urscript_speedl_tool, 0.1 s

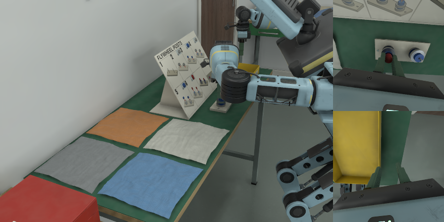R 389 618 1880, 1 100 0, 17 -1 99, 41. L 216 656 1413, -1 100 1, 58 -1 81, 19. Base. Camera 721, -2 46 89, 100 4 0

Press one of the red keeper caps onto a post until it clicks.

speedl(in_tool([0.000, 0.000, 0.000, 0.00, 0.00, 0.00]), a=5) # right
rq_move(160) # right
speedl(in_tool([0.000, 0.000, 0.000, 0.00, 0.00, 0.00]), a=5) # left
rq_move(255) # left
set_base([0.000, 0.000, 0.00])
